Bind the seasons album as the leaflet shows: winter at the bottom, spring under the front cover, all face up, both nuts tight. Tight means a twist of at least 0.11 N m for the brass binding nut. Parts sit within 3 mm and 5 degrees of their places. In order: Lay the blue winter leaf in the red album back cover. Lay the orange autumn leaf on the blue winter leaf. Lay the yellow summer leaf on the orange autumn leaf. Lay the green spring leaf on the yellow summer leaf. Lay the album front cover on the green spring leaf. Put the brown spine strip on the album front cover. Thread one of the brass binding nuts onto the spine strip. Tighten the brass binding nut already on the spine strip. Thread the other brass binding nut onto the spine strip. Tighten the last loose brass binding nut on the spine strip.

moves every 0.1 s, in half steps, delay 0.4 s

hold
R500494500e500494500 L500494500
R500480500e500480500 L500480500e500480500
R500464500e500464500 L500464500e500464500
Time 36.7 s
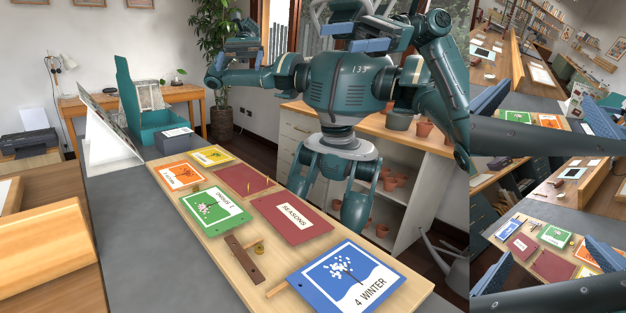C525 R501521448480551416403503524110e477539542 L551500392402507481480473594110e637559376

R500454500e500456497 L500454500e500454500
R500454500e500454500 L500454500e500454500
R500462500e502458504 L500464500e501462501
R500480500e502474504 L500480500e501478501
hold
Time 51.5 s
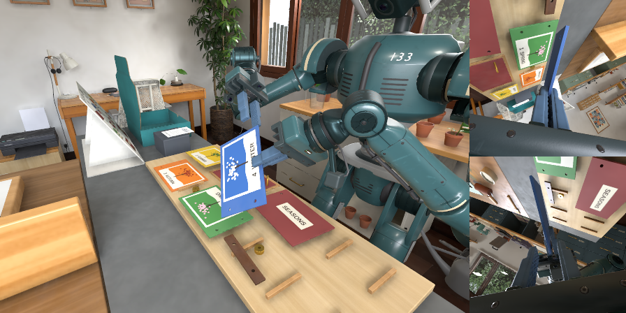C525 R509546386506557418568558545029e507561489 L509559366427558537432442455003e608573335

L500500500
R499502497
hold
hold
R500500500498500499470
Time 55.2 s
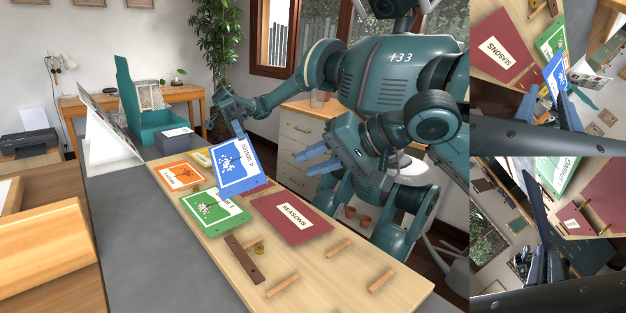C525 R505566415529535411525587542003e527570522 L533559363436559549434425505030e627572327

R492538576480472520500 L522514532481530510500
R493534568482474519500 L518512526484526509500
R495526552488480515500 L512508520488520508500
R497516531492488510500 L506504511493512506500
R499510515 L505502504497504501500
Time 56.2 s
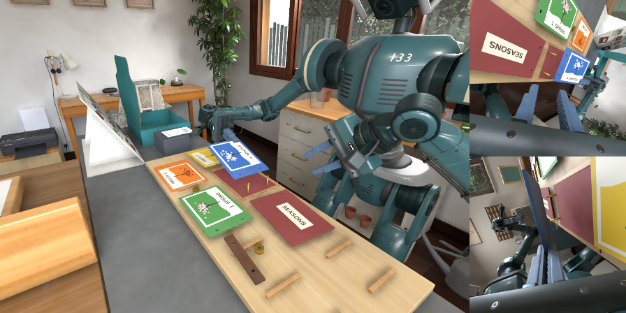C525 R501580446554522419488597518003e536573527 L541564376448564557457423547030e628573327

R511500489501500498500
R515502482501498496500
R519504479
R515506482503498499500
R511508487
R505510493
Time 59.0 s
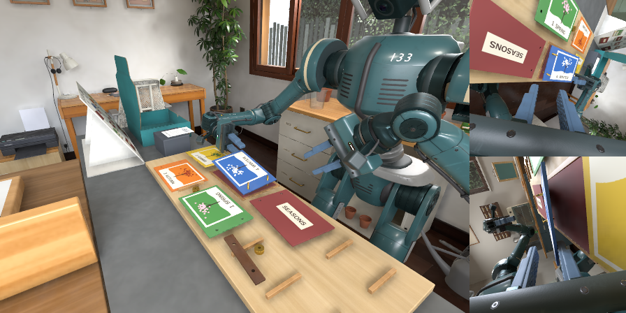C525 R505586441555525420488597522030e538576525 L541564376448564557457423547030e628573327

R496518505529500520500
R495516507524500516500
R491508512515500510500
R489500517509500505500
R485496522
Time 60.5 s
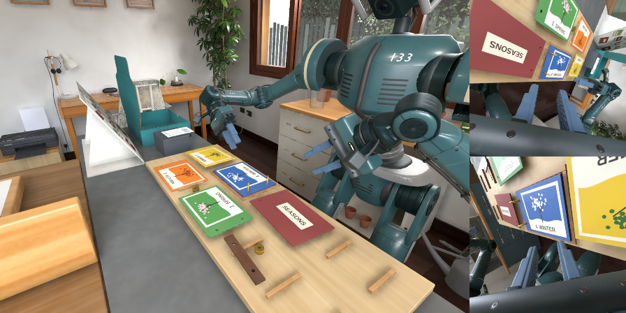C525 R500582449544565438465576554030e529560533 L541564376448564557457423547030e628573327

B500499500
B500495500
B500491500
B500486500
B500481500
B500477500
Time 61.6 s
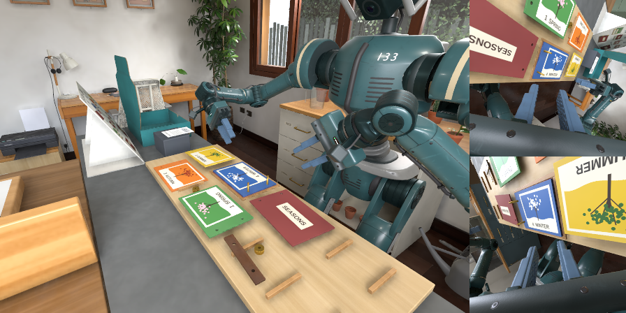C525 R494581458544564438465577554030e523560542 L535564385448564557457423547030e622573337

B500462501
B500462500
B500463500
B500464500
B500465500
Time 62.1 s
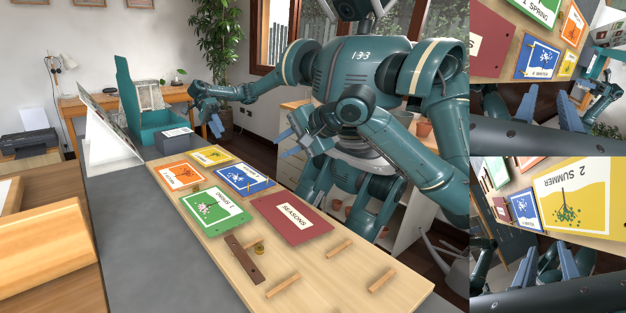C525 R485581472544564438465577554030e515560555 L526564399448564557456423547030e614573349

B500467500
B500470500
B500473500
B500477500
B500482500
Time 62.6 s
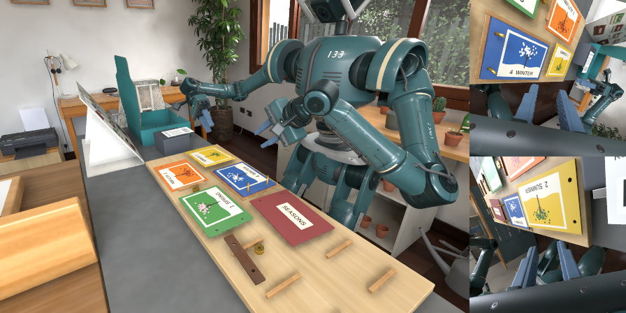C525 R474581488544564438465577554030e504560571 L515564415448564557456423547030e603573366

B500486500
B500491500
B500495500
hold
hold
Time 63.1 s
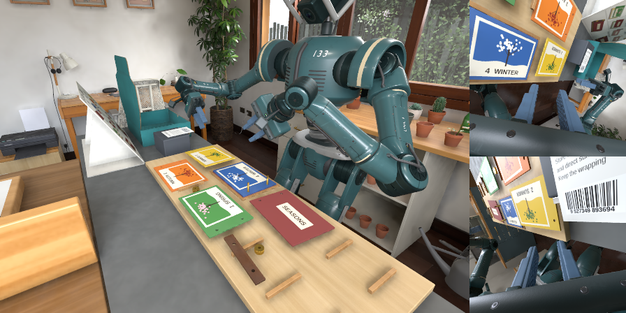C525 R467581499544564438465577554030e496560583 L508564426448564557456423547030e595573378

R496502483500504500500 L492504499502494501500
R490502464500508500500 L480510497504488500500
R484502436502512501500 L464518495507478498500
R480502413502518501500 L452526492511470498500
R476502401501522503500 L445528492513466499500
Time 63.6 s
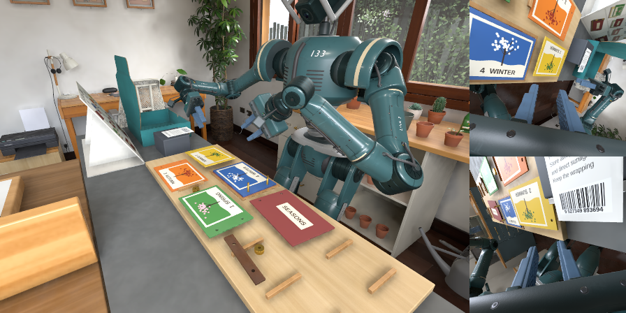C525 R466581499544564437465577554030e495561584 L507564427447564556456423546030e594573379

R475502398501522503500 L443528491511466500500
R474500396502522501500 L443528493511464500500
R474500396502524501500 L443528491513464499500
R474500396501524503500e478522419 L444528489513464499500
R473500397501522503500 L444524489511464500500
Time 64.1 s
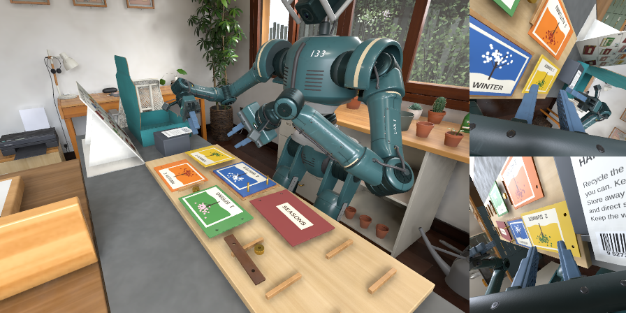C525 R461582480534566433472575560030e489565574 L496570426436560548446421528030e592577383

R474500396501522503500 L444518489511464500500
R473500397501524503500 L446514490511464498500
R475500398499524502500 L446514490511464498500
R475504403500522500500 L447516488511466500500
R477522414502520501500 L447528488513466501500
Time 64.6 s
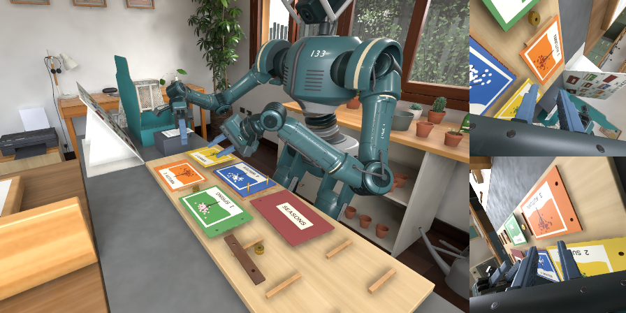C525 R454582452520567429484574565030e482571552 L481577423424557532440420501030e587583392

R481538433501516503500 L452538490511468498500
R487544456499510502500 L464540493509474499500
R492540476500506500500 L476532495504482500500
R497526490500504500500 L489520496
L496508499502498501500
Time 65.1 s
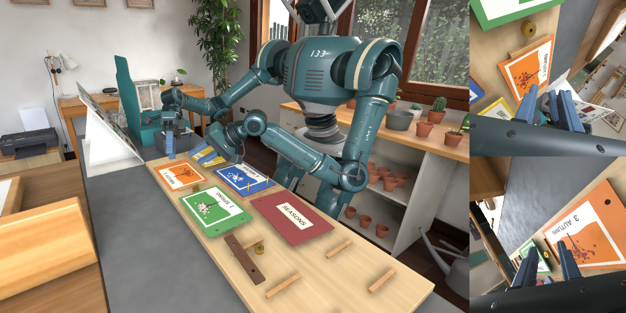C525 R448587425505568427496573568030e479571528 L465584420418556511444423471030e576589406

hold
L500500500
hold
hold
R500510500
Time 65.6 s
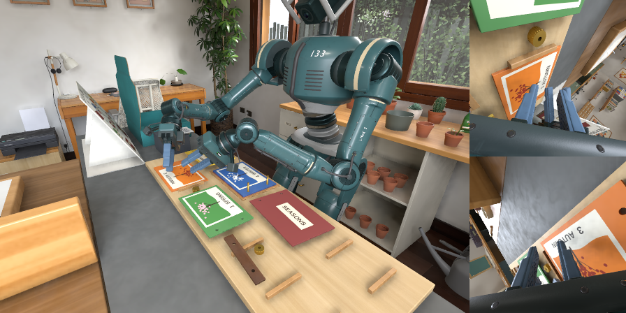C525 R447592422502568427498573568030e480572526 L462589419417555506446423464030e576590410

R501518503
R503522503
R503520503
hold
R500504500
hold
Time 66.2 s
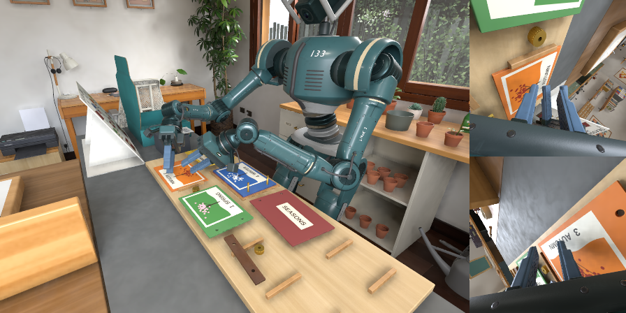C525 R447595423502568427498573568030e481573526 L462589419417555506446423465030e575590410

hold
R493502495
R482502487
R473502481
R469502480
R469502480
R469502480
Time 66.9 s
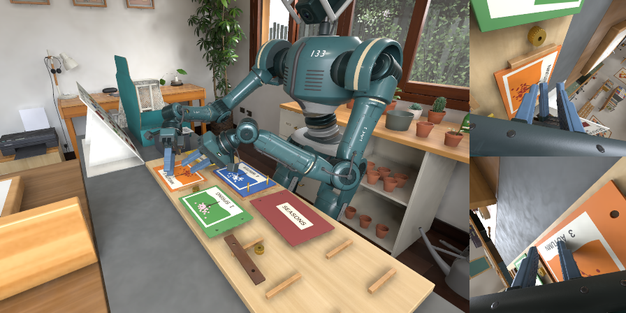C525 R446596422502568427498573568029e481573525 L462589419417555506446423465030e575590410

R469502480
R469502480
R476502484
R488506491
R496504499
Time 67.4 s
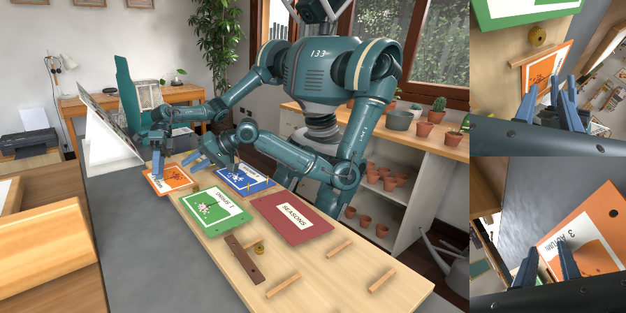C525 R439596417503568427498573568029e479569518 L462589419417555506446423465030e575590410

R500506500
hold
R500504500
hold
hold
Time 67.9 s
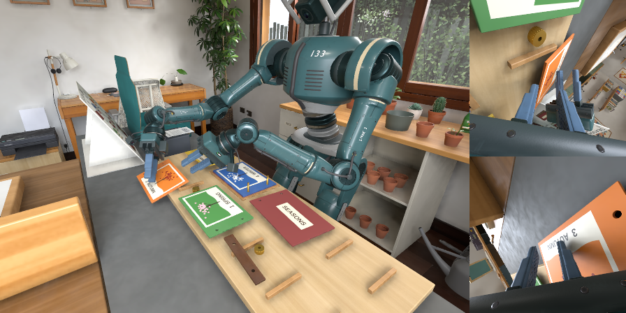C525 R435598414502568427498573568030e479566513 L462589419417555506446423465030e575590410

L497506497
L495512492500502500500
L490516488
R500502500 L484516485500502500500
L482516487500502500500
L482512487
L481508488
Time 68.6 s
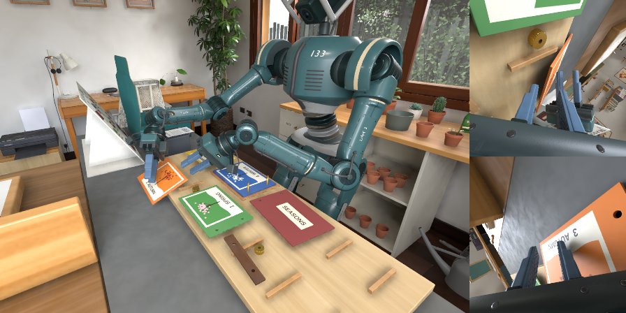C525 R435598414502568427498573568029e479566513 L461590418417555507446423465030e575590409

L481508488
L486508492
L490504494
hold
hold
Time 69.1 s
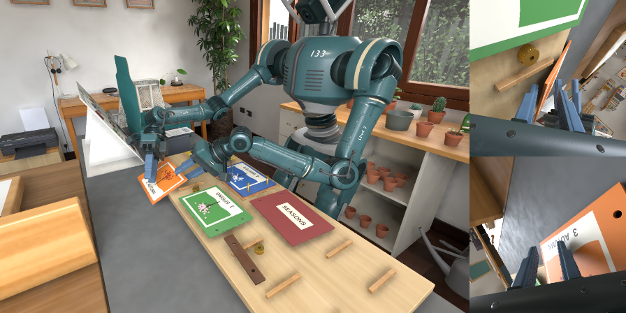C525 R435598414502568427498573568029e479566513 L457594415417555507446423466030e573588408

hold
R500504500506500500500 L500502500500500500470
R501504498513500501500
R499502497511500500500
R500500500506500500500
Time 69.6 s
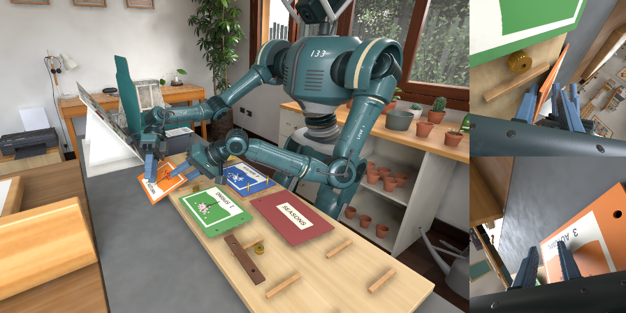C525 R435598414502568427498573568029e479566513 L454595414417555507446423466030e572587408

R502498501506500500500
R502492501506500500500 L500502500500500500500
R504478501 L502504501499500502500
R504458506 L504496501495500507500
R506432513 L506478502491500512500
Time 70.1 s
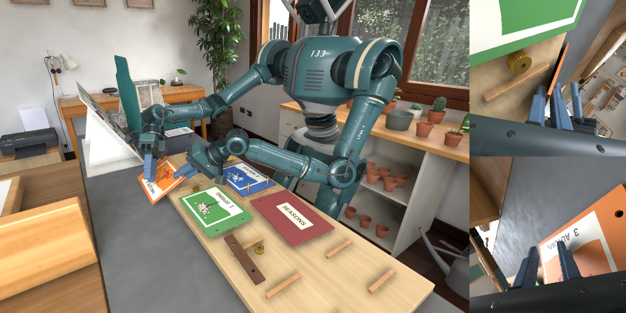C525 R435597414502573432498568573029e478563511 L454594414416554507447422466007e572588408

R509412516 L505458504490500515500
R511400517 L505428504492502514500e497492486
R510398519 L507418505495506507500
R512406520500496500500 L514432508493514506500
R515418523500492500500 L524456516491524507500
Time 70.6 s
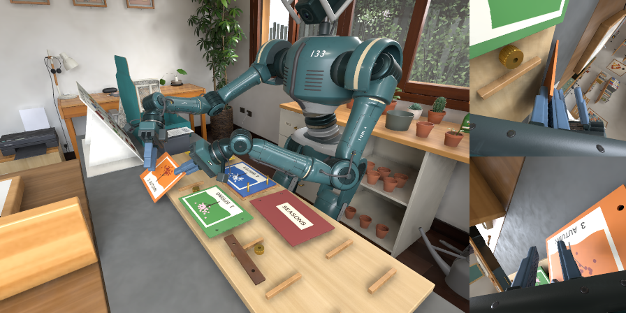C525 R436584416501574433498567574030e474560514 L455588414411545504456415472003e574589409

R524444526495484502500 L530474518488532508500
R533468532492474503500 L531480519486536509500
R538488536492468505500 L533486519486536509500
R538492536492466505500e504520527 L535486520488536510500
R540494537492464505500 L537484521488536510500
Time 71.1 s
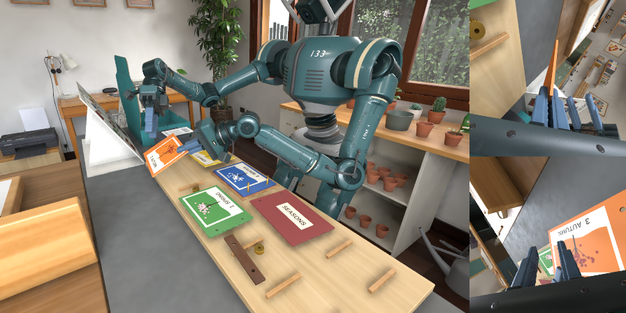C525 R440561422505573432493568573030e470553518 L460573417409539515458410485003e576585400

R540492537490464505500 L537486521486536509500
R540494537490464505500 L535486520486536509500
R541494539491464507500 L536486518488536510500
R540494537491466507500 L536486518488536510500
R539492538492466505500 L538486519488536510500
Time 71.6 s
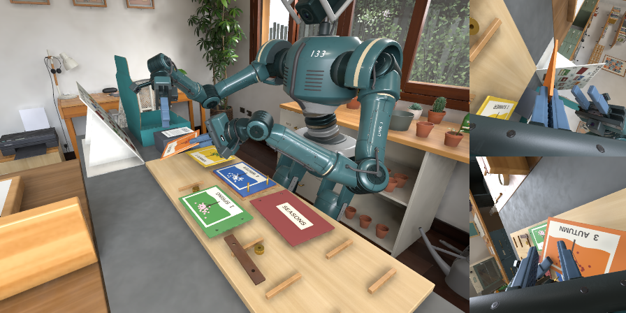C525 R450558432523568430468573561030e471557525 L469569422415535540466407510003e584579388

R541494539492464505500 L538486519486536509500
R540492541490464505500 L538486517486536509500
R538494540490466505500 L538486517488536510500
R538494540492466505500 L538488517488536510500
R538494540492464505500 L538488517486536509500
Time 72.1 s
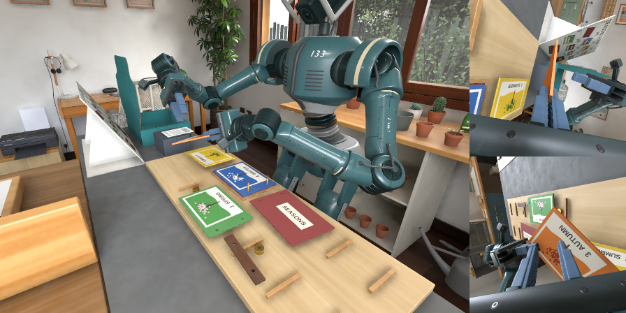C525 R461556442541564434447575540030e471559532 L479565427429535561481407531003e587574382

R538494540492464505500 L539486515486536509500
R538494540491466507500e497490525 L539488515488534510500
R540494541491466507500e493482534 L539488515488536510500
R539494543492464505500e492480531 L539488515486536509500
R537494542492464505500e494480528 L539488515486536509500
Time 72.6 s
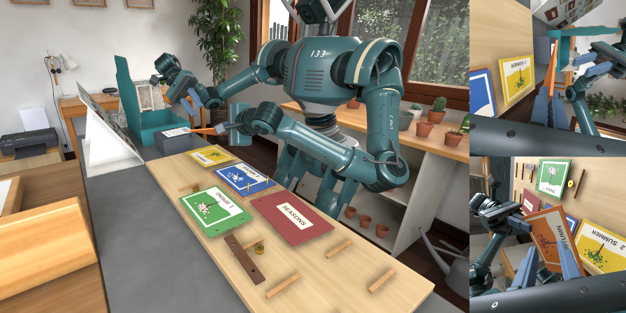C525 R471554453557560445435575514030e472561536 L489561431449538577502411546003e585571379

R535494541492466505500e494480526 L540488513488534510500
R537494542492466505500e494478526 L540488513488536510500
R537494542492464505500e494478526 L540490513486536508500
R535494541492464505500e495476524 L538490512486536509500
R537494527492470505500e495480513 L539490511486536509500
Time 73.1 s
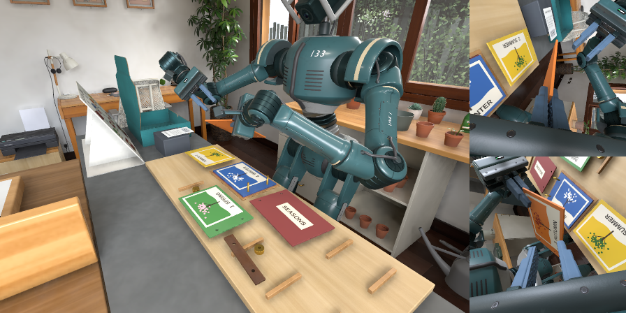C525 R481552464569560459430570486030e471556545 L500558435471544585527419552003e582567378

R542496508492476503500e495492496 L539488511488534510500
R547498473495484502500 L539488509488534510500
R547498445 L538490508488534508500
R539500444500498500500 L528492506490526505500
R528500459 L518494505494516504500
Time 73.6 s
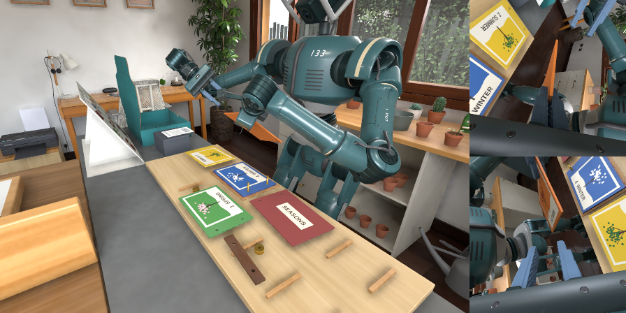C525 R490551472575561474434565462030e469551549 L509555438493553584548428550003e577564377

R515500478 L509498504497508503500
R505500491
hold
hold
R505506498
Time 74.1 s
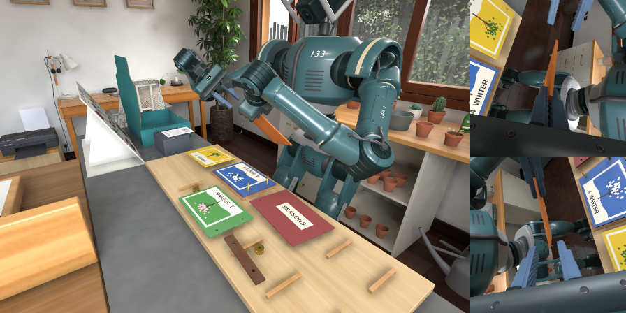C525 R500550461576561478436564458030e468552538 L516553440508560579563435543003e573560377

R512512496 L500498500
R522518493
R526522493
R527524491
R525522490
R520516493
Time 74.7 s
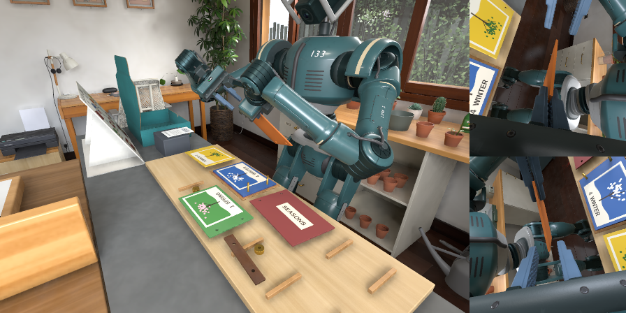C525 R502552460576561477436564458030e469554537 L517553440509561579564436543003e572560377

R514510497
R507506498
hold
R500500500
hold
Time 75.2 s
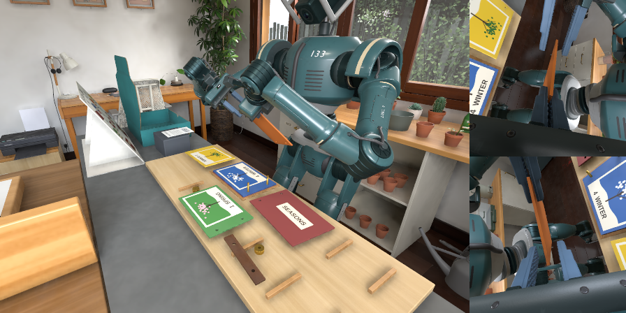C525 R508557458576561478436564458030e470557537 L517553440508561579564436543003e572560377

R500500500500500500470
R500500500
hold
hold
L500500500
L500500500500502500500
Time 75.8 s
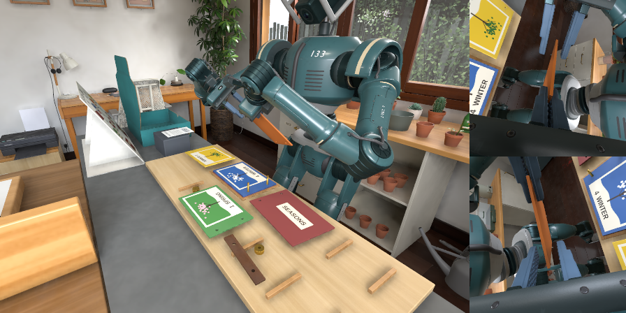C525 R509558458576561477436564458020e470557537 L517553440508561579564436543003e573560377

hold
hold
hold
L502500501500500500527
hold
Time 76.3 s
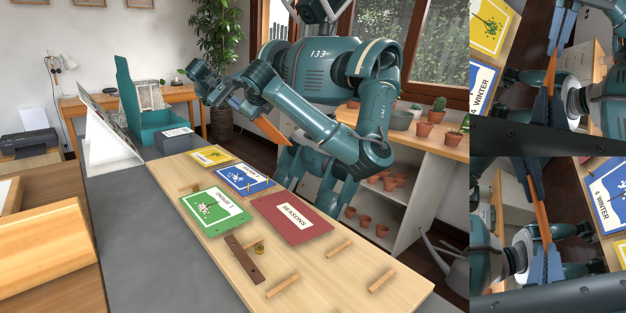C525 R509558458576561477436564458003e470557537 L517553440508561579564436543003e572560377

hold
hold
hold
hold
L498494493
L497484480
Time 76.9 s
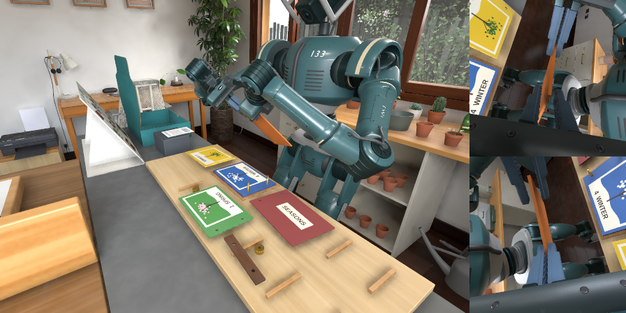C525 R509558458576561478436564458003e470557537 L517553440508561579564436543029e573560377

L503476458e510468478
R500498500 L514470437e528458466
R500500500501502498500 L527476425501500498500e547456460
R499504497501508496500 L538490423501496498500e567460459
R498510495501516492500 L538504433502488494500
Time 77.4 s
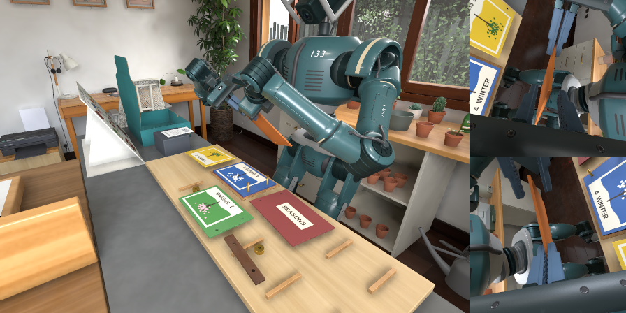C525 R509558458576561478436564458003e470557537 L516551437508561579564436543030e572559376

R497514492501524485500 L530508445502478490500
R495518492501528481500 L522512455502472488500
R493520491502532479500 L518516458503468486500
R492520488501532481500 L516516459503466486500
R492522488501532481500 L516516459502466484500
